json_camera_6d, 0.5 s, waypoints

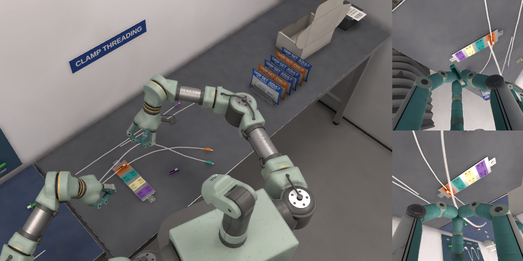R -199 45 1472, -31 77 56, -28 49 -82, 2, tips 0 -8 133, 8 4 133, -8 4 133. L -289 204 1334, 37 22 90, -68 -60 42, 9, tips 0 15 147, 9 -7 146, -9 -7 145. Base. Camera 1368, 2 -59 -81
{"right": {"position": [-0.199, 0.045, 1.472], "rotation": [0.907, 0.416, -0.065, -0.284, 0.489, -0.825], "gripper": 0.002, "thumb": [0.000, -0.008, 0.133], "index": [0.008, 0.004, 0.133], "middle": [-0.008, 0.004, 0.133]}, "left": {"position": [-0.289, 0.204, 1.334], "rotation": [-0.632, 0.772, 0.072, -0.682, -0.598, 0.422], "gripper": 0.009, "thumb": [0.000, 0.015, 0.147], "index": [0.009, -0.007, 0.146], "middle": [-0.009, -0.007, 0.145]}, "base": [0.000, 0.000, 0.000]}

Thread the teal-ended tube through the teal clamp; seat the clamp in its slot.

{"right": {"position": [-0.199, 0.045, 1.472], "rotation": [0.906, 0.418, -0.064, -0.282, 0.487, -0.827], "gripper": 0.000, "thumb": [0.000, -0.008, 0.132], "index": [0.006, 0.004, 0.131], "middle": [-0.006, 0.004, 0.132]}, "left": {"position": [-0.289, 0.204, 1.334], "rotation": [-0.632, 0.772, 0.073, -0.682, -0.598, 0.422], "gripper": 0.000, "thumb": [0.000, 0.010, 0.145], "index": [0.007, -0.004, 0.144], "middle": [-0.008, -0.003, 0.144]}, "base": [0.000, 0.000, 0.000]}
